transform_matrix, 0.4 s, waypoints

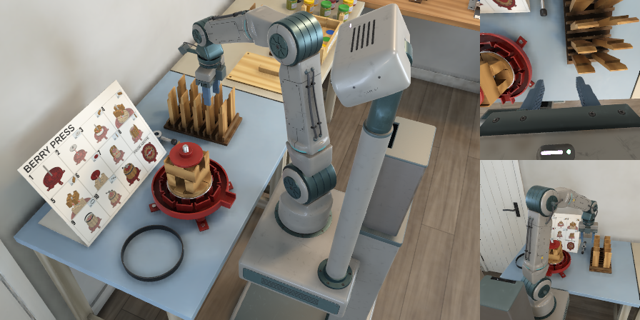R 440 -192 237, 0 1 -100, 3 -100 -1, 54. Base. Camera -96 795 1146, 28 -62 -73, -91 -40 0
matrix: 0.999 0.032 -0.003 0.440 0.032 -0.999 0.006 -0.192 -0.003 -0.007 -1.000 0.237; gripper: 0.054
base: 0.000 0.000 0.000

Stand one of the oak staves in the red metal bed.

matrix: 0.999 0.041 0.000 0.447 0.041 -0.999 -0.002 -0.253 0.000 0.002 -1.000 0.190
